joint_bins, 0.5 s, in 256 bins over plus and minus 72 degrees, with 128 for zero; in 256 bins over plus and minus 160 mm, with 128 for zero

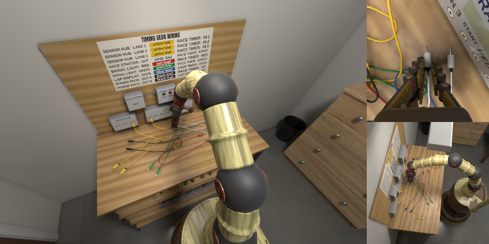R joints 6 20 28 82 13 46 -74, 674 -24 36, 9 15 -98, 86 -51 0, 12. Torso joints 66. Base. Head -22 48. Camera 53 161 776, 62 -25 -74, -37 -93 0

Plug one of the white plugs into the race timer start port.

125 115 124 135 121 131 181 1 128 128 128 128 128 128
